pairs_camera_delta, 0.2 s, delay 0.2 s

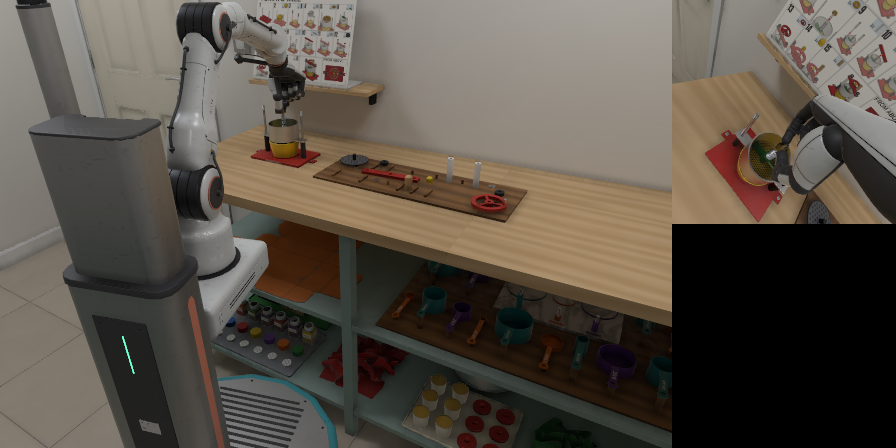R -180 -383 1712, 4 87 49, 19 -49 85, 6, tips 24 47 155, 25 84 157, 9 64 89, -14 61 80, -31 59 72. Base. Camera 1495, -3 -88 -48

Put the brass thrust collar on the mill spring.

position x=+1 y=+8 z=+4 grip=-6 thumb thumb_x=+0 thumb_y=+5 thumb_z=-2 index index_x=+1 index_y=-6 index_z=-3 middle middle_x=+0 middle_y=+0 middle_z=+0 ring ring_x=+0 ring_y=+0 ring_z=+0 little little_x=+1 little_y=+0 little_z=+0
